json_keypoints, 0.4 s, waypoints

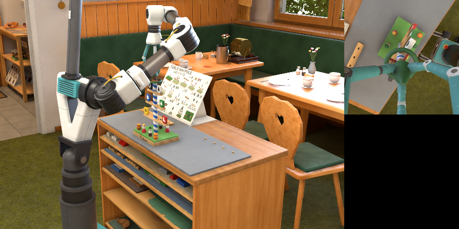R 503 5 1114, -2 1 -100, -98 19 2, 22, tips 0 -18 198, 16 9 198, -14 8 198. Base. Camera -987 -1546 1628, 68 66 -32, 69 -72 0
{"arm": {"points": [505.1, 3.4, 1234.0, 524.0, 0.5, 1113.6, 482.5, 8.5, 1114.4], "thumb": [0.0, -17.7, 197.6], "index": [16.2, 8.8, 198.1], "middle": [-14.2, 8.3, 198.2]}, "base": [0.0, 0.0, 0.000]}

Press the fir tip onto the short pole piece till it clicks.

{"arm": {"points": [506.8, 3.2, 1237.0, 518.1, 1.2, 1116.8, 491.0, 6.4, 1117.3], "thumb": [0.0, -2.7, 193.1], "index": [-6.0, -3.1, 189.8], "middle": [6.8, -3.7, 189.7]}, "base": [0.0, -0.6, 0.000]}
